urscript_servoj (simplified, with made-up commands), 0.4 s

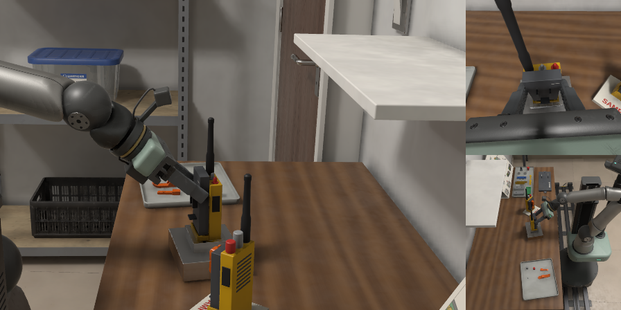R joints 89 -33 -9 136 20 30 -32, 28 -351 136, 15 -75 -64, -98 -19 0, 51. Torso joints 236. Base. Camera -979 -330 527, 95 -8 -31, -7 -100 3
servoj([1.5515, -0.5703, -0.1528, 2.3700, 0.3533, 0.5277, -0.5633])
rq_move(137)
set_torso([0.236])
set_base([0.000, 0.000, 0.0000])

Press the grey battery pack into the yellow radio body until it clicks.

servoj([1.5387, -0.5662, -0.1635, 2.3928, 0.3590, 0.5002, -0.5749])
rq_move(160)
set_base([0.000, 0.000, 0.0001])
